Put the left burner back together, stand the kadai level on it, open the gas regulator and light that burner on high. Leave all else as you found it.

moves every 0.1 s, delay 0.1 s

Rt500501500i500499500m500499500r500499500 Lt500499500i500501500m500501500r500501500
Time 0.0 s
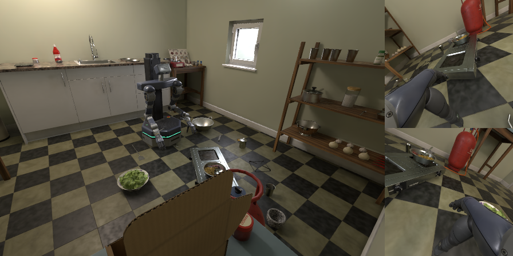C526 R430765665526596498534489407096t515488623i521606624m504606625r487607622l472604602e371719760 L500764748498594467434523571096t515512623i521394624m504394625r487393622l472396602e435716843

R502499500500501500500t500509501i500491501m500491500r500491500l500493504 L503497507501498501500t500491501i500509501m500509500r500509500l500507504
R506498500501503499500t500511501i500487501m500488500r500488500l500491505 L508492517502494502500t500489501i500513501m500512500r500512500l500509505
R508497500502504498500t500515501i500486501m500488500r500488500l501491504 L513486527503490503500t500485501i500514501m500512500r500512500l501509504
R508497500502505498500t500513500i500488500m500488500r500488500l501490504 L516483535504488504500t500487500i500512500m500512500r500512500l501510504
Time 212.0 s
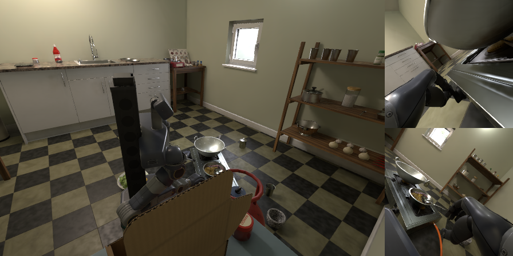C526 R515729492537585538560447560031t515524624i521569626m504570626r487570621l472572609e428694400 L499794661512582556484558420000t513449620i521451624m507446626r487449622l473447609e449728557

hold
Lt509463473i497525486
Lt508468477i498522488m499515492
L500503499t506474483i499518491m499512494
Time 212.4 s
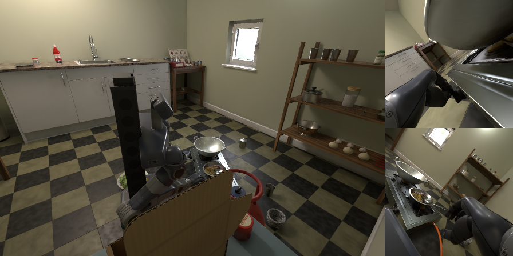C526 R515729492537585538560447560031t515524624i521569626m504570626r487570621l472572609e428694400 L499794661512582556484558420000t513448620i521451625m506446626r487449622l473447609e449728557

Lt504481488i499514494m498510496
L500504500500500501500t503489493i501509497m497507497r500504500l500502500
L499503500t504496497i504504499m499504499l500504500
Lt504504500i506499501m500502500
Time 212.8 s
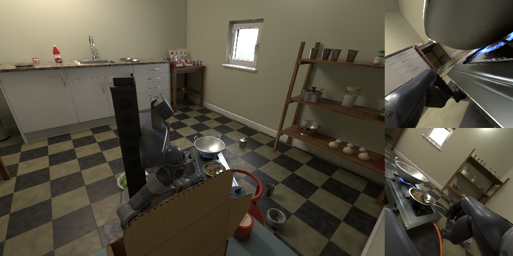C526 R515729492537585538560447560031t515524624i521569626m504570626r487570621l472572609e428694400 L499794661512582557483558420000t510450620i520451625m503445626r487450622l473448609e449727557

Lt501506501i501498501m500501500
hold
hold
Lm500501500
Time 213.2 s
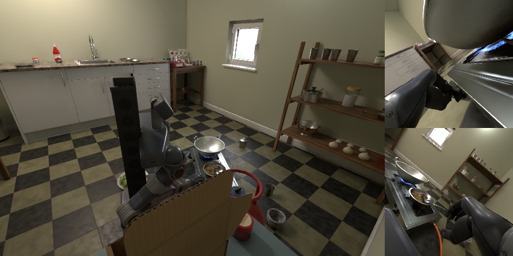C526 R515729492537585538560447560031t515524624i521569626m504570626r487570621l472572609e428694400 L498794661512582557483558420000t512454620i523451625m503446627r487453622l473451609e449727557

hold
Lt501501500
Lm501501499
hold
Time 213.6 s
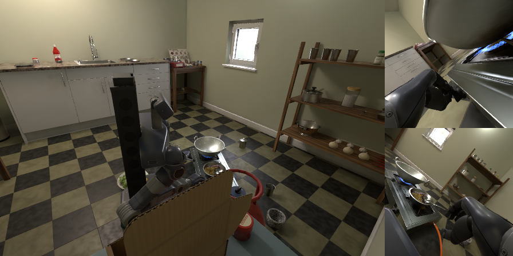C526 R515729492537585538560447560031t515524624i521569626m504570626r487570621l472572609e428694400 L498794661512582557483558420000t512455620i523451625m502447627r487453622l473451609e449727557

Le506501497
Lt501500501e510501494
Lm500501500e510501494
Le509501495
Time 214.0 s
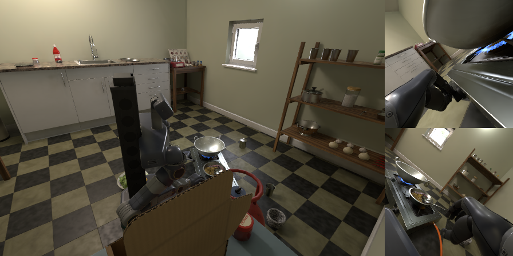C526 R515729492537585538560447560031t515524624i521569626m504570626r487570621l472572609e428694400 L498794661512582557483558420000t512455621i523451625m503447626r487453622l473451609e452728555

Li500499500e509500495
Lm501502499e509500496
Lt502500500e509500496
Le510500496
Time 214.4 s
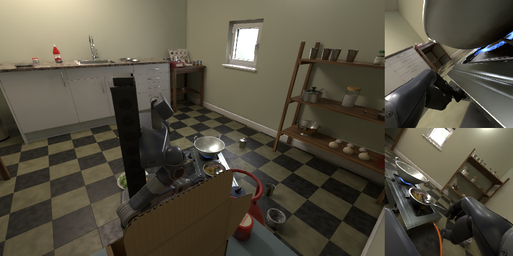C526 R515729492537585538560447560031t515524624i521569626m504570626r487570621l472572609e428694400 L498794661512582557483558420000t512455621i523452625m504447627r487453622l473451609e456728553

Lm500502499
Le509499497
Lt501500500e512499496
Le511499497
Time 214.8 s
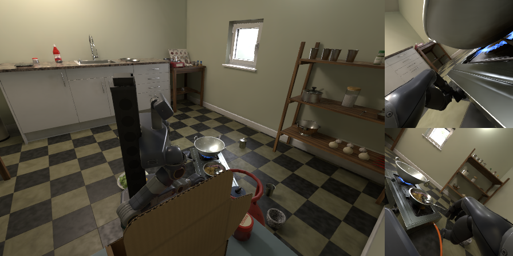C526 R515729492537585538560447560031t515524624i521569626m504570626r487570621l472572609e428694400 L498794661512582557483558420000t512456621i523452625m504448626r487453622l473451609e460728551

Le510499498
Le510498498
Le510498498
Le510498499
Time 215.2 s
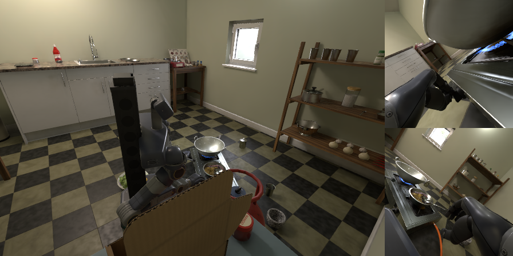C526 R515729492537585538560447560031t515524624i521569626m504570626r487570621l472572609e428694400 L498794661512582557483558420000t512456621i523452625m504448626r487453622l473451609e465727550

Le510498499
Le511497499
Le511497500
Li501498501e511497500
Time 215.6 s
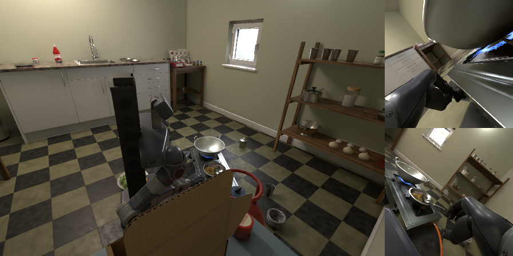C526 R515729492537585538560447560031t515524624i521569626m504570626r487570621l472572609e428694400 L498794661512582557483558420000t512456621i523452625m504448626r487453622l473451609e469726550

Le511496501
Le511496501
Le512495502
Le512495503
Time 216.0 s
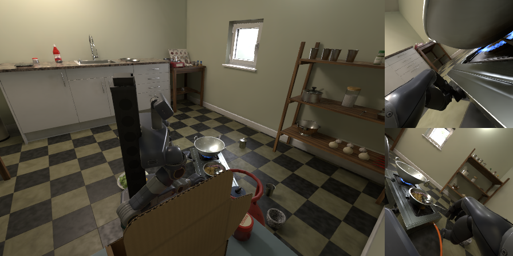C526 R515729492537585538560447560031t515524624i521569626m504570626r487570621l472572609e428694400 L498794661512582557483558420000t512455621i523450625m504448626r487453622l473451609e474724550

Le512495503
L500500499t500503501i500497501m500499500r500497500l499498501
L498495498t500514502i501488503m500489501r499485501l497490502e503499495
L494492498t500527502i500475503m500481500r499475501l499473501e499502490
